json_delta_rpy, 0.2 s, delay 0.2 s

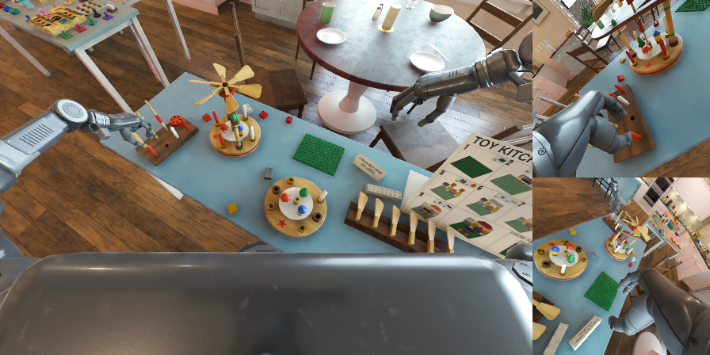R 432 -379 332, 0 0 -100, 42 91 0, 51, tips 15 14 124, 24 79 125, 6 80 125, -10 40 66, -21 39 60. L 516 461 139, 0 -1 -100, -84 54 -1, 29, tips 15 -25 124, 23 -69 126, 6 -69 125, -10 -40 66, -22 -39 59. Base. Head 0 62. Camera 57 0 705, 47 0 -88, 0 -100 0

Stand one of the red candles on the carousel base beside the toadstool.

{"left": {"position": {"x": 0.7, "y": 1.3, "z": -6.9}, "rotation": {"roll": 0.0, "pitch": 0.1, "yaw": 0.1}}}
